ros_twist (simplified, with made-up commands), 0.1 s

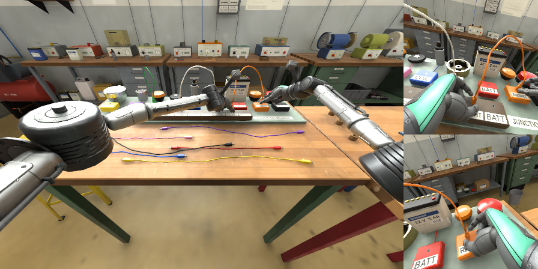R 816 -307 923, 34 63 -70, 87 -50 -3, 13, tips 15 27 124, 15 67 125, 7 43 72, -10 40 64, -21 39 59. L 738 -129 921, 30 -66 -69, -92 -38 -3, 13, tips 15 -27 124, 15 -67 126, 7 -44 73, -10 -40 65, -22 -40 58. Base. Head 0 27. Camera 189 0 1221, 77 0 -64, 0 -100 0

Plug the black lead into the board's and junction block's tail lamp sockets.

right_twist: {linear: {x: 0.000, y: 0.000, z: 0.000}, angular: {x: 0.00, y: 0.00, z: 0.00}}
right_gripper: {position: 0.012}
right_thumb: {thumb_x: 0.000, thumb_y: 0.000, thumb_z: 0.000}
right_index: {index_x: 0.000, index_y: 0.000, index_z: 0.000}
right_middle: {middle_x: -0.009, middle_y: -0.002, middle_z: 0.003}
right_ring: {ring_x: 0.000, ring_y: 0.000, ring_z: 0.000}
right_little: {little_x: 0.000, little_y: 0.000, little_z: 0.000}
left_twist: {linear: {x: -0.005, y: 0.011, z: 0.011}, angular: {x: 0.00, y: 0.00, z: 0.00}}
left_gripper: {position: 0.013}
left_thumb: {thumb_x: 0.000, thumb_y: 0.000, thumb_z: 0.000}
left_index: {index_x: 0.000, index_y: 0.000, index_z: 0.000}
left_middle: {middle_x: 0.000, middle_y: 0.000, middle_z: 0.000}
left_ring: {ring_x: 0.000, ring_y: 0.000, ring_z: 0.000}
left_little: {little_x: 0.000, little_y: 0.000, little_z: 0.000}
cmd_vel: {linear: {x: 0.000, y: 0.000}, angular: {z: 0.00}}
head: {pan: 0.00, tilt: 0.00}
